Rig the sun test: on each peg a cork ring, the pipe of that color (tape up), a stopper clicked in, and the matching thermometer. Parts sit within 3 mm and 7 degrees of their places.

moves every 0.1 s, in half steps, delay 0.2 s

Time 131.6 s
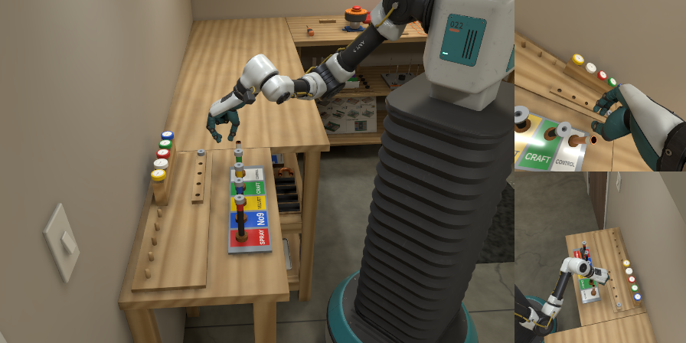C535 R473658521499600503400499509022t515528624i524564626m507565625r490539563l478539558e552636572

R438556574503500505500r500501502l500500501
R446556566503500503500
R455554556503500503500
R465548542503500503500
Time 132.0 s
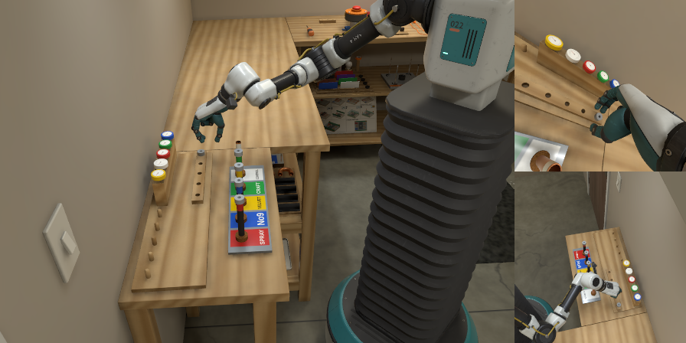C535 R459669538497600505400497509030t515525624i524569625m507569626r490540565l478539559e550627583

R477538531503500503500
R489526516
R497518503
R501508498
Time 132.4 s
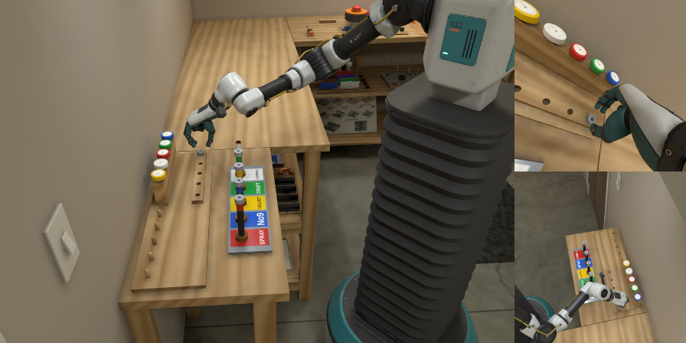C535 R451679548496600507400495508030t515524624i524569625m507569626r490540566l478539559e549628581

hold
hold
R502512499
R502526499t500505500i500495500m500494500
